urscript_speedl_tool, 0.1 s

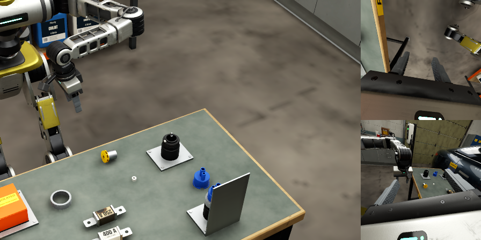R -474 1045 1348, 97 7 23, 24 -42 -88, 110. L -245 1263 1499, 16 98 9, -55 2 84, 55. Base. Camera 1349, 5 66 75, 100 -8 0

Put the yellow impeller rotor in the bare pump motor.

speedl(in_tool([0.000, 0.000, 0.000, 0.00, 0.00, 0.00]), a=5) # right
rq_move(0) # right
speedl(in_tool([0.001, 0.013, -0.001, -0.01, -0.04, 0.08]), a=5) # left
rq_move(128) # left
set_base([0.000, 0.000, 0.00])
